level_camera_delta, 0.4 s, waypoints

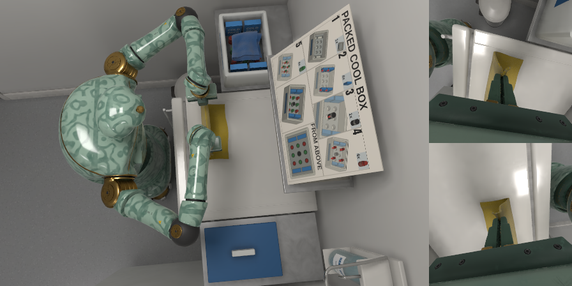R -22 1146 214, 10 99 1, -99 10 -9, 4. L -40 1145 412, 8 100 1, 99 -8 9, 4. Base. Camera 1277, 0 98 21, 100 0 0

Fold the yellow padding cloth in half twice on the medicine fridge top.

R474530498500500503496 L474530498500500503497
